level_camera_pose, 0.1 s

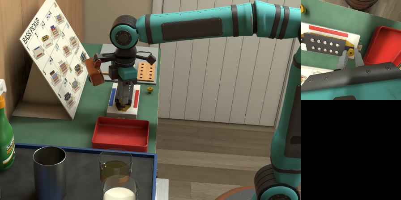R -35 793 1373, 1 100 0, 39 0 -92, 21. Camera 858, 3 50 86, 100 -7 0
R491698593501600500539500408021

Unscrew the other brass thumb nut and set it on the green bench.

R491698593500600500587500451011
